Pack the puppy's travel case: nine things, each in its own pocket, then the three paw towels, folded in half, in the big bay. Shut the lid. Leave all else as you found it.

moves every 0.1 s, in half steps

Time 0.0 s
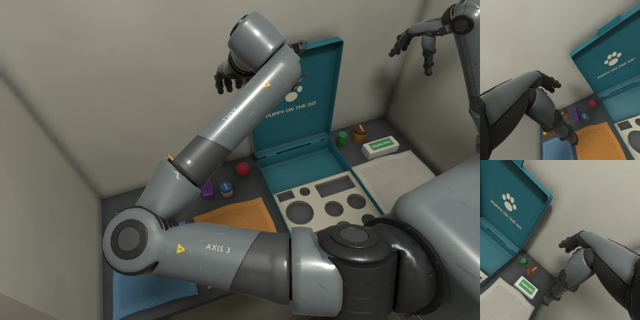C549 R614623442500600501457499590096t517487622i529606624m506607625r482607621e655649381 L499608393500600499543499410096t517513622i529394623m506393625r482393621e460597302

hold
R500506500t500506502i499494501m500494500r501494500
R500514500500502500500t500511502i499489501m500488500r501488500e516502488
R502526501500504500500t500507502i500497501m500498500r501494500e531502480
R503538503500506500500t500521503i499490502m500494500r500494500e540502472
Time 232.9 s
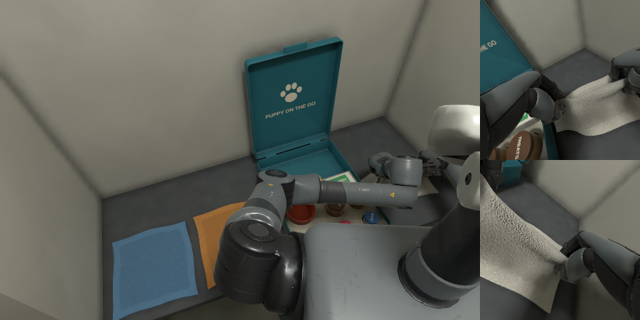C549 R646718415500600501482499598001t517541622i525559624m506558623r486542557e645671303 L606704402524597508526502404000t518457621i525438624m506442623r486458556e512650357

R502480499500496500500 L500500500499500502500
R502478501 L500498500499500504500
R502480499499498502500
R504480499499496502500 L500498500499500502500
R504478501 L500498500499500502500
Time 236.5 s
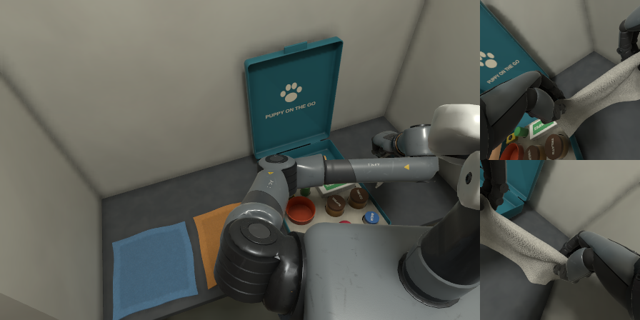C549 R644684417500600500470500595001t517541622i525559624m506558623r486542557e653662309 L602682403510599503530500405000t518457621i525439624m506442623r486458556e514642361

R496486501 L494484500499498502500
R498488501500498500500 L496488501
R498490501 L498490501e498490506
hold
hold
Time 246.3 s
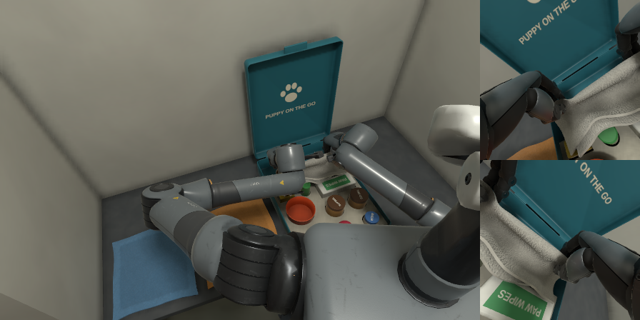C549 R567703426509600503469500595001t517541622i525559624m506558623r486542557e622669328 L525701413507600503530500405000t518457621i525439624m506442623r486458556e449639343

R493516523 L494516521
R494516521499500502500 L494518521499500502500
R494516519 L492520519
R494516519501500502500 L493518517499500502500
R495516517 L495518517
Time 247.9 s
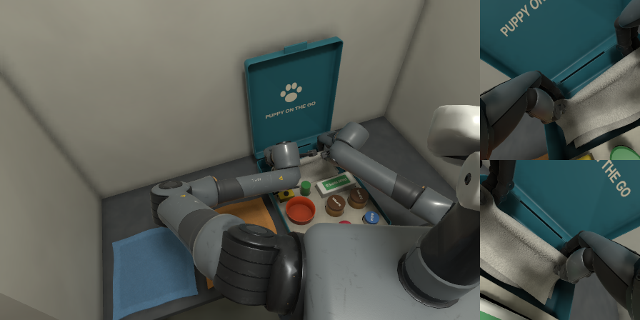C549 R565710434507600502469500595001t517541622i525559624m506558623r486542557e618664335 L522709421505600501530500405000t518457621i525439624m506442623r486458556e453641346

R499504502494500500500 L499504502496500499500
R499504504494500498500 L499504504494500498500
R499506504492500498500 L499506504492500498500
R499506504490500499500e496482520 L498508506490500497500
R499506504490500499500 L498508506490500497500
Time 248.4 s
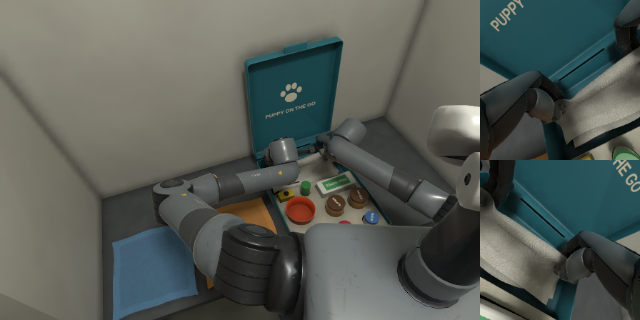C549 R564712435508600494469508595001t517541622i525559624m506557623r486542557e616661338 L522711422507600494530492405000t518457621i525439624m506442623r486458556e454641347

R501508504490502499500m500492497e496480520 L499508504490500497500
R499508504490502499500t502518492e492480519 L499510504490500499500
R501506504492500498500 L496508505490498499500
R500508506492500498500i499488496 L498508506490500497500
R500508506490500497500 L499508504492500498500t502483493
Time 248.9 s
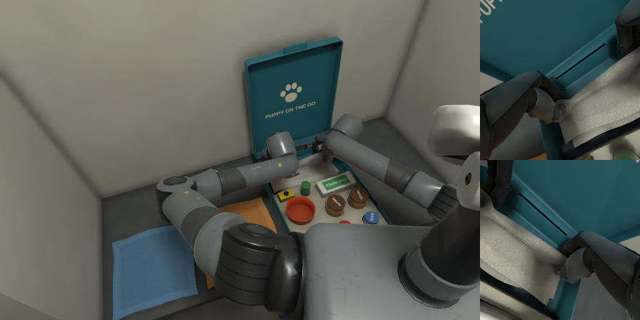C549 R564714436510598486470517594001t517540622i525559624m506557623r486542557e614656343 L522713423509598485530483406000t518457621i525439624m506442623r486458556e456641349

R499508504490500499500 L499508504492500498500
R499506504490500499500t502519492m500492496 L496508505490500497500m500510496
R501506504492500500500 L496508505492500498500m500511495
R499504504494500498500 L499506504494500498500i499513495
R501502502496500499500 L499504502494500500500
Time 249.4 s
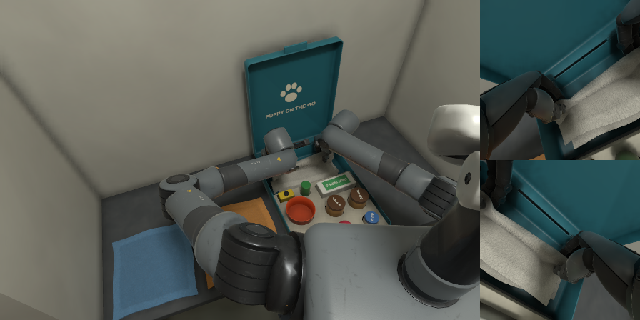C549 R564716437511597478470524592001t517540622i525559624m506557623r486542557e608652346 L521715424511597478530476408000t518457621i525439624m506442624r486458556e458641350

R499502502496500499500 L500502500
R500502500 L500502500498500499500
hold
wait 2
Rt502516493i499490496m500494497 Lt502485494i499511496m500509496r500500501
Rt501504498i500498499m500501500r500499504 Lt500498498i500504498m500501498r500501504
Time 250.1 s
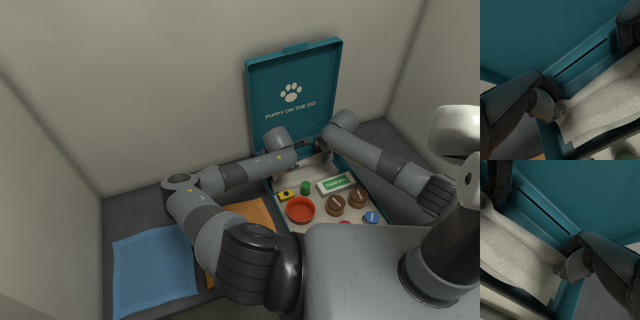C549 R564716437511597477470526592002t517540622i525559624m506557623r486542557e607651347 L521716424511597477530474408000t518457621i525439624m506442624r486458557e458641350

Rt500490501i501506500m500508501r500500507 Lt499512502i500496500m500493500r500503507
Rt499486501i501509500m500511501r500498509 Lt499517502i501494500m500490500r500501506
Rt499485501i501509500m500510501 Lt499518503i501493501m500490502r500500506
Rt499491501m500505501 Lt499510501m500494501r500500504
Rt500497500i500501500 Lt500503500i500499500m500495501
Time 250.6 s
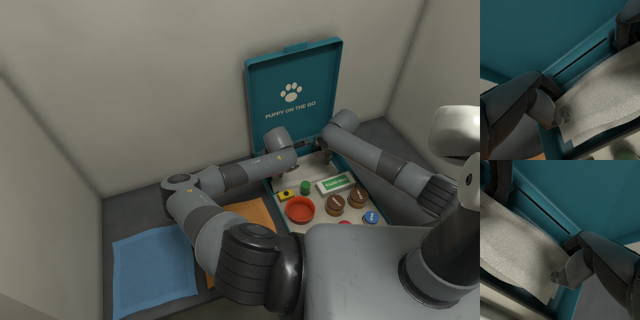C549 R564716437511597477470526592028t516525624i526569624m506569625r487540566e607651347 L521716424511597477530474408027t517475624i525432625m506432625r487460566e458641350

hold
Rt500501500m500499500 Lt500499500
hold
hold
hold
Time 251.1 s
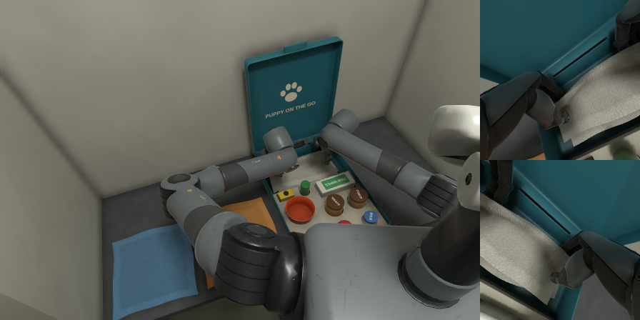C549 R564716437511597477470526592026t517525624i525568624m506568625r487540566e607651347 L521716424511597477530474408027t517475623i525432625m506431625r487460566e458641350

Lm500499500
hold
hold
Lm500500501
R500496500 L500498500m500501500
R500490500 L500492500m500501500
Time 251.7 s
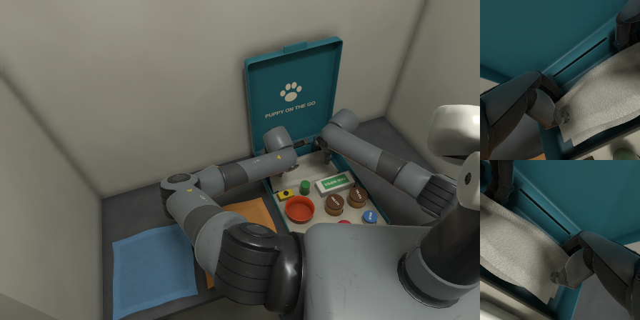C549 R564716437511597477470526592026t517525624i525568624m506568625r487540566e607651347 L521715424511597477530474408026t517475623i525432625m506431625r487460566e458641350

R502484501500502500500 L501482498e493486502
R502476499 L501474498502500501500
R501468498502500501500 L501466498m500501500
R501460496 L501460496
R502452494504500501500 L504452493504500501500
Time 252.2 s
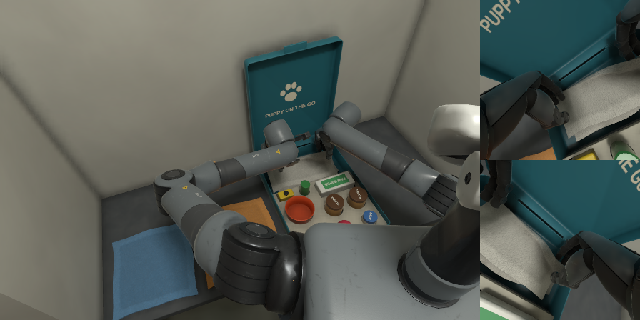C549 R564707437511597478470524592026t517525624i525568624m506568625r487540566e610651347 L521707423511597478530476408026t517475623i525432624m506432625r487460566e456637351

R502446488509500505500 L503444489509500505500
R506444481513502506500 L505440483513500506500
R510442474515502506500 L509442476515500506500
R512446468514500508500 L512448468515500506500e485480495
R513458458511500505500 L515458458512500508500
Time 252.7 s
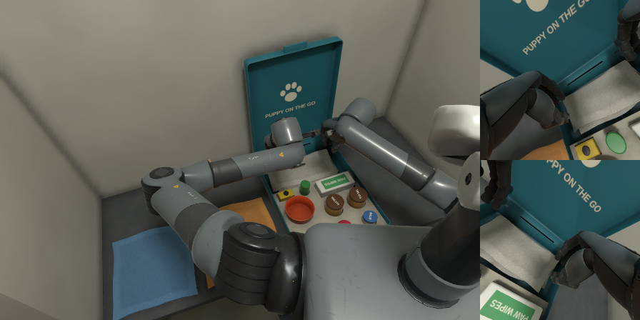C549 R566692430504599491470510595026t517525624i525568624m506568625r487540566e622657340 L523692417505599491531490406026t517475623i525432624m506432625r487460566e451632349

R515470450509500505500 L517468451508500507500
R516478446507500504500 L519478445507500504500
R516482446505500504500 L519484445507500504500
R515486450503500503500 L517486451505500504500
R513488458503500503500e530510469 L515488458503500503500
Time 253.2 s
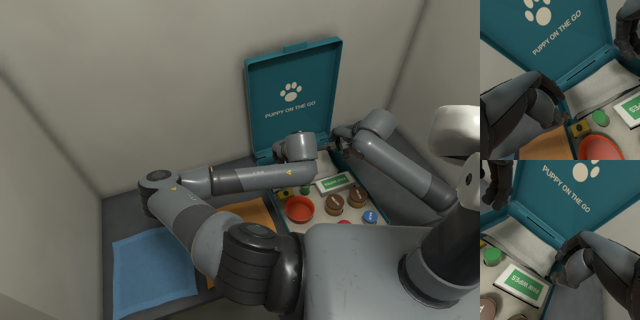C549 R570687417501600497470503595026t517525624i525568624m506568625r487540566e633664329 L528686404502600498531497405026t517475623i525432624m506432625r487460566e449632347

R510490467504500501500 L510492466503502503500
R508494473502500501500 L508494473
R506496479502498501500 L506496481502500501500
R503496489 L506496487
R501498496500500500500
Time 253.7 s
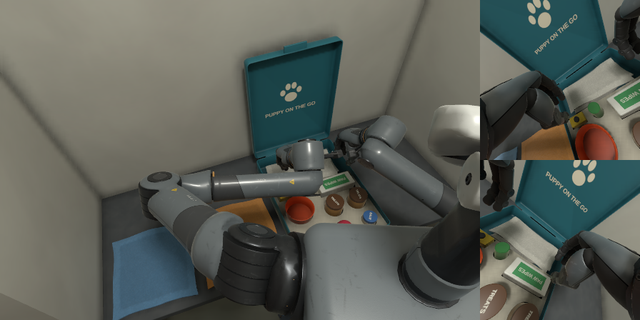C549 R572685411500600500469500595026t517525624i525568624m506568625r487540566e637665324 L530684397500600500531500405026t517475623i525432624m506432625r487460566e449633347

hold
R500500500
hold
Le501510496
L500500500e505542483
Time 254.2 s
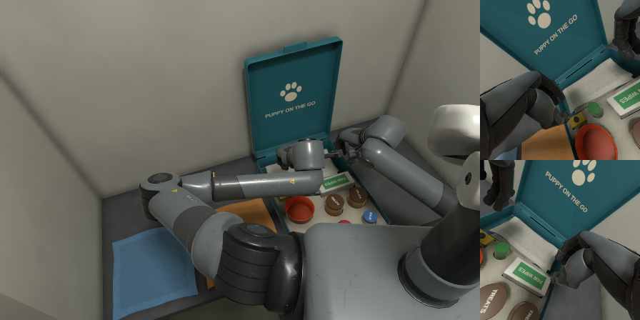C549 R572685411500600500470500595026t517525624i525568624m506568625r487540566e637665324 L530684398500600500531500405026t517475623i525432624m506432625r487460566e450634346

L498502499e513570470
Le520582462
R500500500 L496502499e527582458
Le534580456
L498502499e540576456
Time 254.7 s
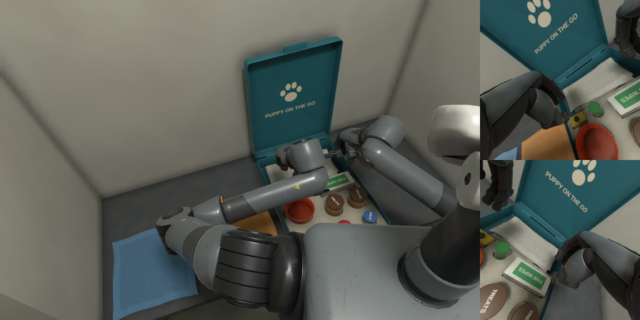C549 R572685411500600500470500595026t517525624i525568624m506568625r487540566e637665324 L530684398501600500531500405026t517475623i525432624m506432625r487460566e455655336

L498502499e547572456
L498502499499498502500e554568453
L498504499e560562451
Le549544462
hold
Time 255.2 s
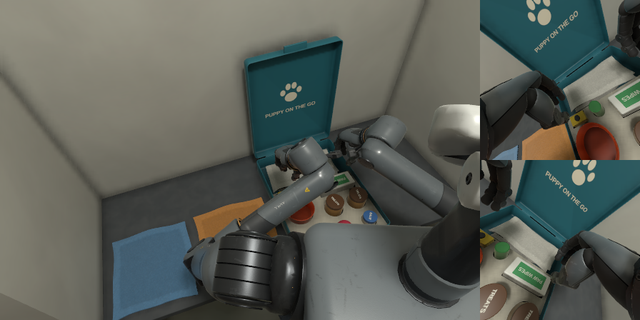C549 R572685411500600500470500595026t517525624i525568624m506568625r487540566e637665324 L530685398500600500531500405026t517475623i525432624m506432625r487460566e469672324

hold
L500500500
hold
hold
B500500506
B500500519
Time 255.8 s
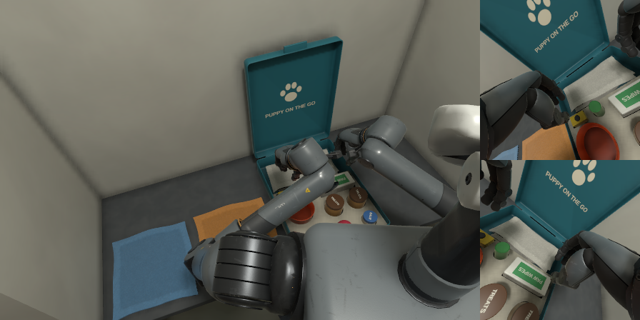C549 R572685411500600500469500595026t517525624i525568624m506568625r487540566e637665324 L529684397500600500531500405026t517475623i525432624m506432625r487460566e470672324

R498500501 L498500499 B500500536
B500500550
R494500500 L494500500 B500500560
L496500499 B500500567
B500500571
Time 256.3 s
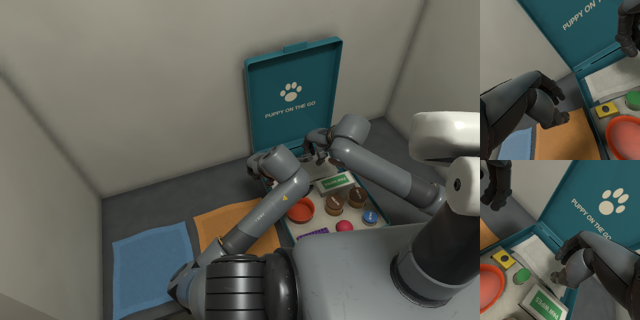C549 R545685412500600500452500588026t517525624i525568624m506568625r487540566e625665340 L506685391500600500549500413026t517475623i525432624m506432625r487460566e461672307

B500500571
B500500568
B500500561
B500500550
B500500536
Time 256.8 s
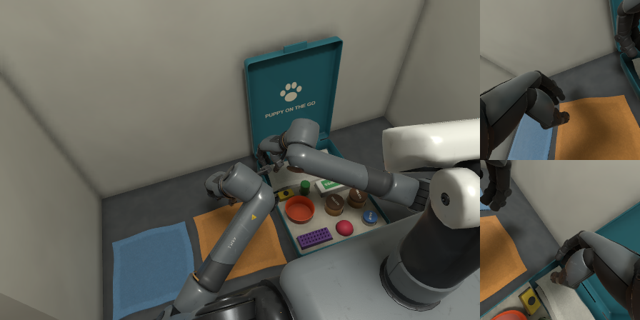C549 R511685407500600500432500573026t517525624i525568624m506568625r487540566e607665356 L478685377500600500568500427026t517475623i525432624m506432625r487460566e455672284

B500500521
R504500501
R506500502 L503500503
hold
hold
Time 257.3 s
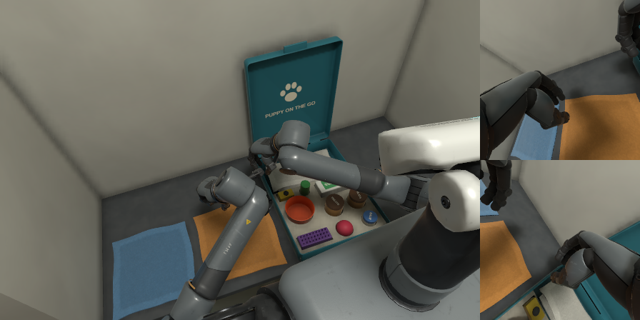C549 R506685405500600500429500571026t517525624i525568624m506568625r487540566e604665358 L474685374500600500571500430026t517475623i525432624m506432625r487460566e455672281

hold
hold
R500502494500504500500t500496500i500504501m500504500 L497502497500502500500t500504500i500496500m500496500
R498504485500506500500t500490500i501510501m500510500 L495504494500506500500t500510500i501490500m500490500
R497506474500510500500t500485500i501515500m500515500 L493508489500510500500t500515500i501485500m500485500
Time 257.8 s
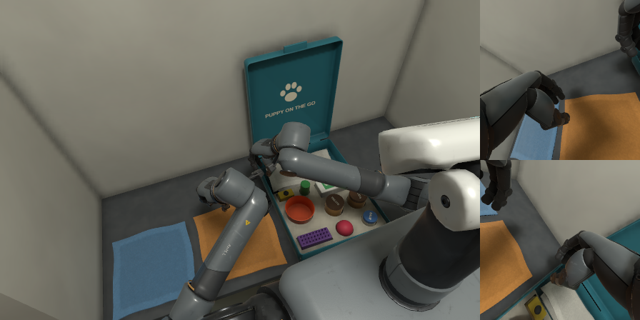C549 R506685404500600500431500573034t516522624i526572625m506572625r487540566e604666357 L474685374500600500569500428033t517478624i526428625m506428625r487460566e454672280

R497506468500514500500t500483500i502517500m500517500 L489510486500514500500t500517500i502483500m500483500
R496510459500518500500t500487500i501513500m500513500 L484512483500518500500t500514500i501487500m500487500
R495512455500520500500 L482514482500520500500t500508500
R493514446500524500500 L479520479500522500500
R493514439501526498500 L478520477500526500500
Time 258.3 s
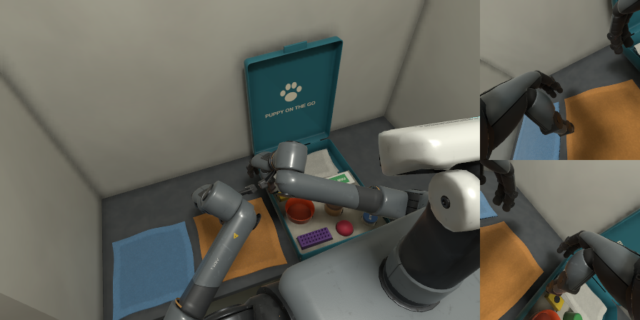C549 R506688394500600500443500582069t516504624i527590625m506590625r487540566e602671350 L470688370500600500558500419069t517496624i527411625m506411625r487460566e449670269

R494516436501526498500 L476520474500528500500
R493518439500528500500 L476520474500528500500
R495526446500528500500 L480526475500526500500
R497534455500524500500 L484532478500524500500e479472452
R500546465498514499500 L486542483500518500500
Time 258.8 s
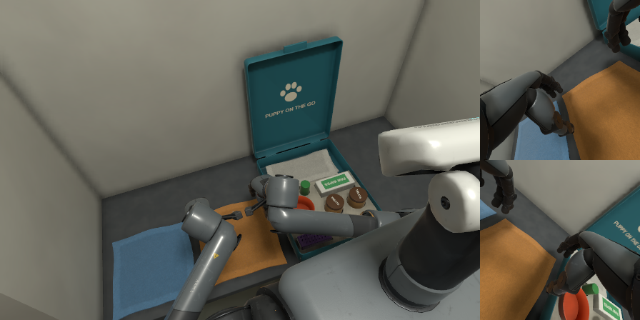C549 R504694378500600500466499594070t516504624i527590625m506590625r487540566e597677341 L465695363500600500536500407070t517496624i527410625m506410625r487460566e443663254

R502556473498506499500e510508482 L487550488500510500500
R501558484500504500500e514504488 L493552489500506500500
R503556490 L496552493
R504548495500502500500 L497546495500502500500
R502540494 L499538498
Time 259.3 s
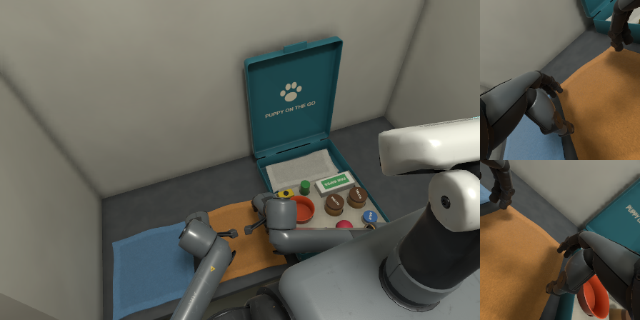C549 R504709373500600500473500596070t516504624i527590625m506590625r487540566e600679336 L462709360500600500528500404070t517496624i527410625m506410625r487460566e444662249

R501530496 L499530498500502500500
R501520498 L501520498
R501510498 L501510498
hold
hold
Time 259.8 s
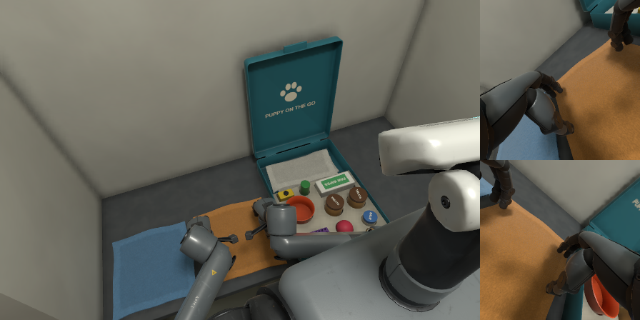C549 R504714372500600500473500596070t516504624i527590625m506590625r487540566e600679335 L462714359500600500527500404070t517496624i527410625m506410625r487460566e445663248

hold
R502506501 L500506500
R502512501 L500514500
R500516500 L502518499
R498518499 L502520499502498501500
R500518500 L501520498
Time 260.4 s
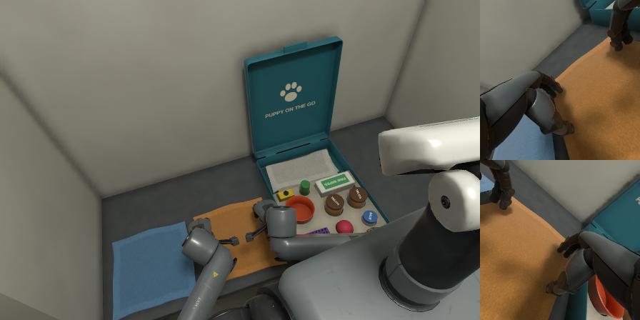C549 R504718372500600500473500596070t516504624i527590625m506590625r487540566e601679334 L462718359500600500527500404070t517496624i527410625m506410625r487460566e447664248

R500514500 L501516498
R500508500 L501510498
hold
L500500500
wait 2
R500502500 L500502500
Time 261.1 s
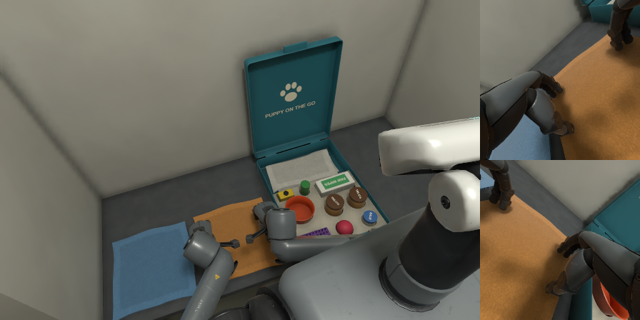C549 R504720372500600500473500596070t516504624i527590625m506590625r487540566e601679334 L462720359500600500527500404070t517496624i527410625m506410625r487460566e448665247

R500504500 L500504500
R500506500 L500506500
L500506500
R500504500 L500506500
R500506500 L500506500
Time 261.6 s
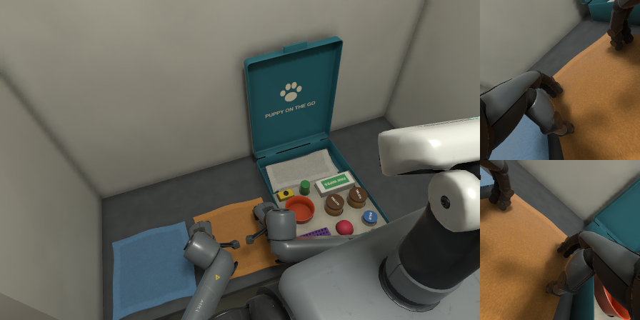C549 R504721372500600500473500596070t516504624i527590625m506590625r487540566e601679334 L462722359500600500527500404070t517496624i527410625m506410625r487460566e448665247

R500506500 L500506500
R500504500 L502506501
R500506500 L500506500
R500506500 L500506500
hold
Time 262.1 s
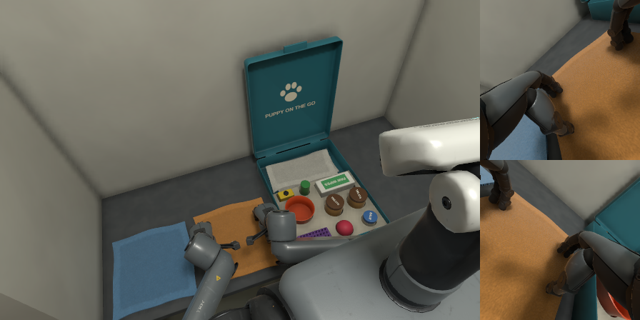C549 R504722372500600500473500596070t516504624i527590625m506590625r487540566e601679334 L462723359500600501527501404070t517497624i527410625m506410625r487460566e449666247

R500506500
L500506500m500499499
Rt501500500i500500499
R500506500
hold
Lt501500500m500500501
Rm500501500
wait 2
R500506500i500499501 Li500499500
L500506500
L500508500
R500508500
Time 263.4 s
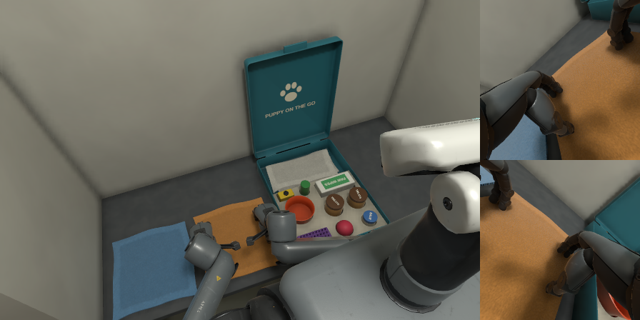C549 R504722372499600501473499596070t517504624i528590625m506590624r487540566e601679334 L462723359499600501527501404070t517497623i527410625m506410624r487460566e449666247

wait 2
Rt501501500i500501500m500499500 Lt501496500i500502500m500502500
Rt501510500i500496500m500495500r500500499 Lt501489500i500505500m500505500r500500498
Rt501520499i499491500m500490499r500500497 Lt501482500i499508500m500508499r500500497
Rt501526498i499487500m500487499 Li499509500m500509499
Rt502525497i499486500m500486499r500500497 Lt501480499i499511500m500511499r500500497
Rt501516498i499488499m500490499r500500497 Lt501487499i499508500m500507500r500500497
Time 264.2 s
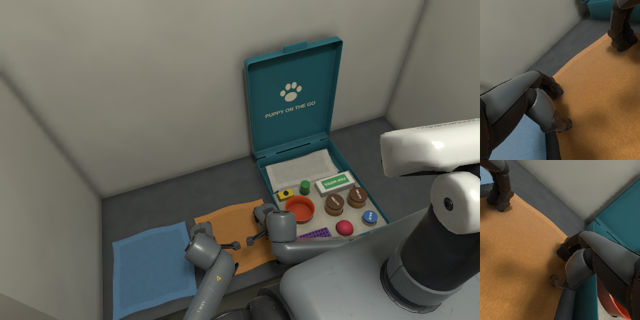C549 R504722372499600501473499596041t517524623i527583625m506578624r487540563e601679333 L463723359500600501527501404052t516486624i527417625m506418624r487460563e449666247

Rt501505499i499492499m500495500r500500498 L498506499t501491499m500505500
Rt499493501i500498499m500502500r500500501 L498506499i500505499m500504500r500500497
R502506499t499484502i500503500m500508501r500500504 Lt500497500i500505500
Rt499482501i500505500m500509501r500500505 Lt500499500r500499498
Rt499482501i500505500m500509501 L498508499m500501501r500499500
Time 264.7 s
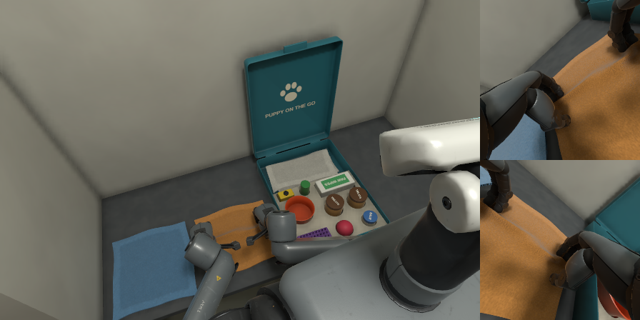C549 R504722372499600501473499596044t517519623i527580624m506580624r487540565e601679333 L463723359500600501527501404042t517480623i526421625m506423624r487459559e449666247

Rt499485500i500505500m500507501 Lm500501501r500499502
Rt500488500i500505500m500506501 Lt501500500r500500503
Rt500491500i500505501m500505501 Lr500500503
Rm500505501 Lr500501503
Rm500505501
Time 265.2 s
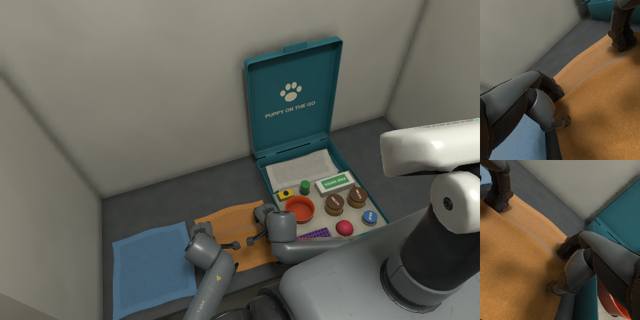C549 R504722372499600500473499596062t517505623i527583625m506583624r487540567e601679333 L463723360500600501527501404042t517481623i526422625m506424624r487459562e449666247

Rt500501500i500501500m500501500 Lt500501500i500502500
R499508502t500512500i500496500m500495500r500500499 Lt500503500i500499500m500498500r500500502
Rt501523499i499490499m500490499r500500497 Lt500506500i500497500m500495500r500500503
Rt502530497i499487499m500487498 Lt500507500i500496500m500494500
Rt502525496i499486498m500487497r500500497 L499508498t500508501m500494501
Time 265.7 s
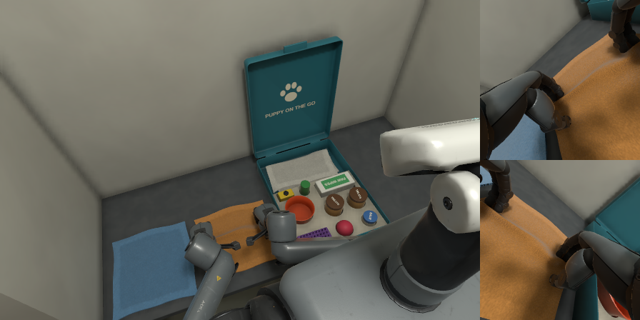C549 R504722372499600501473499596034t517525623i526576625m506574623r487540564e601679333 L463723359500600501527501404046t517483623i526421625m506421624r487460566e449666247

R502508501t501514497i499489498m500490498r500500497 Lt500508501i500495500m500494501
Rt500503499i499491499m500494500r500500497 Lt500508501
Rt499496501i500495500m500497501r500500497 Lt500508500i500495500
Rt499494502r500500497 Lt500509500m500496501
R502508499m500499501r500501498
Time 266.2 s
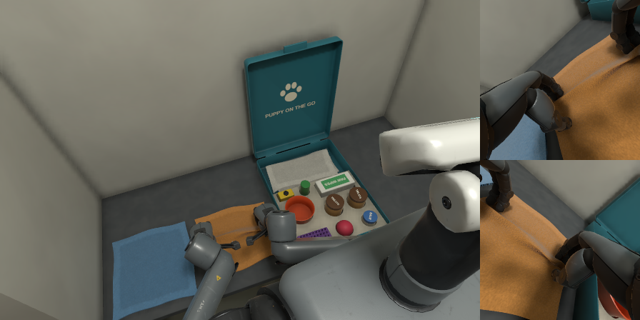C549 R504722372499600501473499596022t518530622i526569624m506567623r487540559e601679334 L463723359500600501527501404052t517487624i527418625m506419625r487460566e449666247

Rt499495501i500499500m500501501 Lt500506500i500499500m500498501
Rt499491501i500504500m500506501r500500503 Lt500498500i500501500m500501500
Rt499486502i501509501m500511501r500499506 Lt500490499i500505500m500504499r500500498
Rt500486502i501510501m500512501r500499507 Lt501483498i499508500m500508499r500500497
Rt500486501i501511501m500511501r500500505 Lt501481497i499509499m500509498
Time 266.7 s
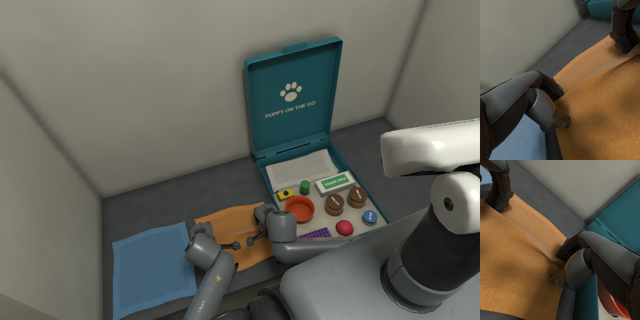C549 R504722372499600501473499596037t517521623i526574624m506575624r487540565e601679333 L463723359500600501527501404041t517479623i526421625m506423624r487460564e449666247

Rt500487500i501510500m500509501 Lt501487498m500507499r500500497
Rt500488500i501510500m500508501 Lt500495499i500506499r500500497
Rt500490500m500507501 Lt500500501
Ri501507500 Lt500502501i500504500m500501501r500500497
L499508498t500503501i500503500r500499498
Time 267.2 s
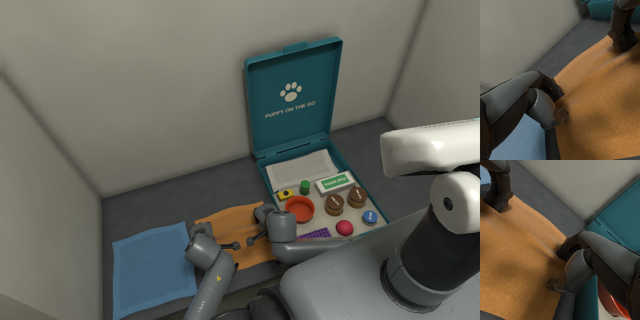C549 R504722372499600500473499596053t517511623i527581624m506580624r487540567e601679333 L463723359500600501527501404030t517472622i526425624m506427624r487460560e449666247

R501506502t499496500 L499510498t500504501
Rt500503501i500500501m500501501 Lr500499501
R501508502t500511500i500495500m500497500r500500498 Lr500500503
Rt501518498i499492500m500493499r500500497 Lt500504501
Rt501523496i499489499m500491498 Lr500501503
Rt501517497m500492499r500500497 L499508498
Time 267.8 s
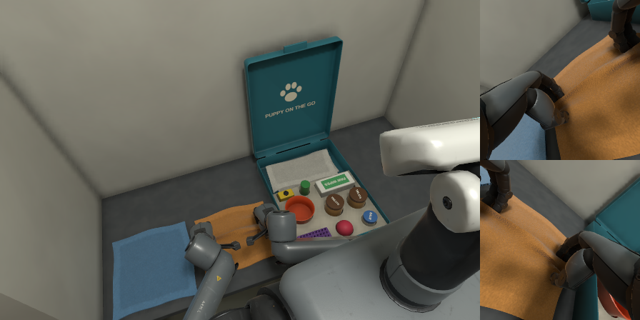C549 R504722372499600501473499596032t518527622i526577624m506574623r487540564e601679333 L463723360500600501527501404030t517473623i526425624m506428624r487459563e449666247

Rt500508499i499492499m500494500r500500497 Lt499505501i500501500r500500502
Rt500499501 Lt499507501i500499501m500497501r500500502
Rt500496502r500500497 Lt499510501i500497501m500495501r500500503
Ri500495500 Lt500510501i500497500m500494501
Rt499496501m500499500r500501498 Lt500510501i500496500
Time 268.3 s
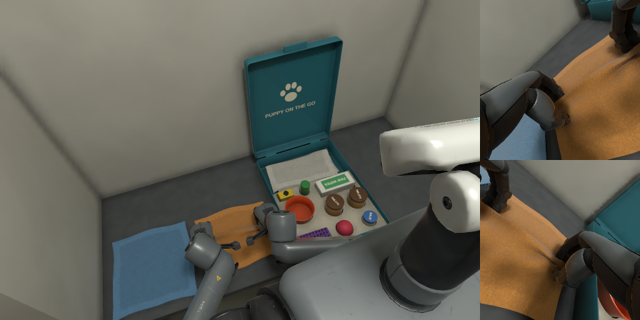C549 R504722372499600501473499596026t518529622i526573624m506571624r487541559e601679334 L463723360500600501527501404037t517478623i526425625m506425624r487460566e449666247

R501508498t499496501r500501500 Lt500510501m500495501
R501510496m500499501r500501502 Lt500510500i500496500m500495500
Rt499496501r500500503 Lt500510500m500495500
R501508496r500499503 L499508498t500510500i500496500m500495500
Lm500496501
Rt500496501i500498500r500500502 Lt500499500i500500501m500499500
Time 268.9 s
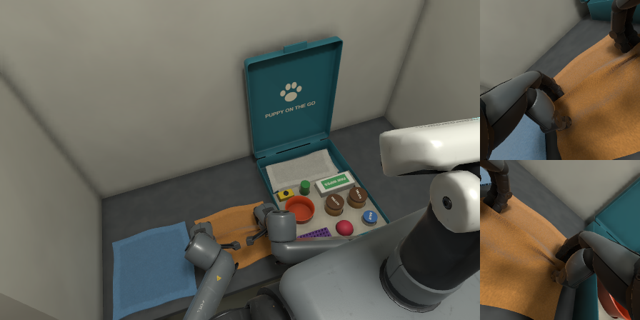C549 R504722372499600501473499596027t517528623i526573625m506571624r487541563e601679333 L463723359500600501527501404046t517485623i526423624m506422624r487459566e449666247

Rt500493501i500500501m500502500r500500502 Lt500489499i500505500m500504500r500500499
Rt500491501i500502500m500504500r500500503 Lt501479497i499509499m500509499r500500497
Rt499491501i500503500m500504500r500499503 Lt502474495i499512498m500512498
Rt499491500m500505500 Lt502483496r500500497
Rt499491500i500503500r500500501 L499508498t500495499m500505499r500500497
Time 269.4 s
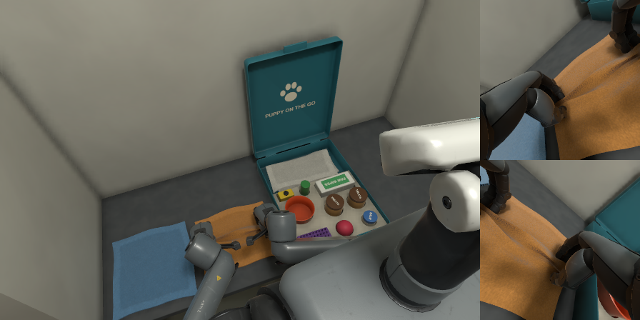C549 R504722372499600501473499596035t517522623i526574625m506574624r487540566e601679333 L463723360500600501527501404014t518462619i526430624m506432622r487459563e449666247

R501508498499500498500t499490500m500504501 Lt499504502i500506500m500502501
Ri500504500m500504501 L499508496t499507503i500504500m500500501r500500497
Rt500493500 L499510496
R502506501t500495501m500504501 Lt499505502m500500501r500499498
Rt500503500i500500501m500500501 Lt500504501m500499501
